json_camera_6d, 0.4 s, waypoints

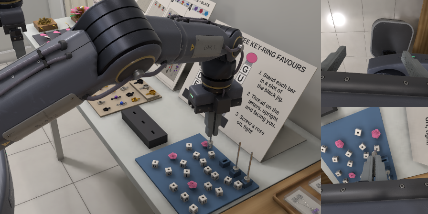R 121 55 856, 0 83 56, 95 -17 26, 3. L -342 -130 880, -1 83 56, 42 51 -75, 110. Base. Camera 615, 0 -83 -56
{"right": {"position": [0.121, 0.055, 0.856], "rotation": [-0.309, -0.530, 0.789, 0.951, -0.171, 0.258], "gripper": 0.003}, "left": {"position": [-0.342, -0.130, 0.880], "rotation": [0.906, -0.233, 0.354, 0.424, 0.507, -0.750], "gripper": 0.110}, "base": [0.000, 0.000, 0.000]}

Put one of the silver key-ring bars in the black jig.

{"right": {"position": [0.051, 0.021, 0.905], "rotation": [0.180, -0.545, 0.819, 0.984, 0.102, -0.148], "gripper": 0.000}, "left": {"position": [-0.342, -0.130, 0.880], "rotation": [0.906, -0.233, 0.354, 0.424, 0.507, -0.750], "gripper": 0.110}, "base": [0.000, 0.000, 0.000]}
